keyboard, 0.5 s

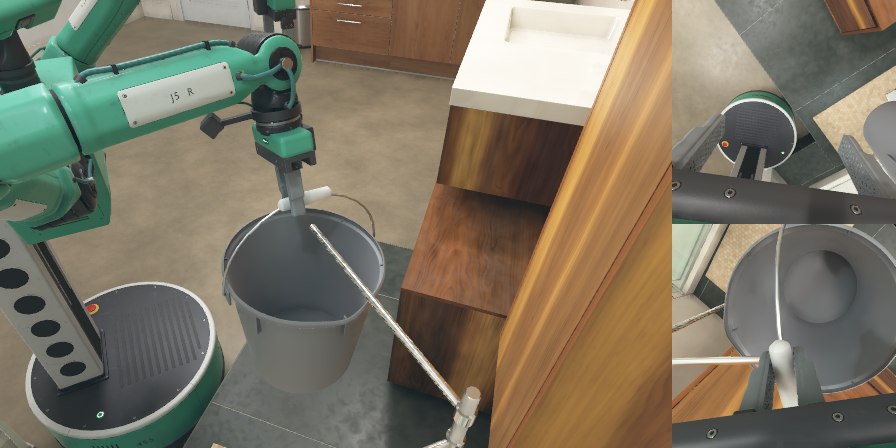R -62 432 545, 12 97 -21, -50 25 83, 19. L -123 363 1007, 0 100 0, 43 0 -90, 110. Camera 1374, 0 65 76, 100 -1 0

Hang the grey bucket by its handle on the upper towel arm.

R> d39 f4 s61 x18
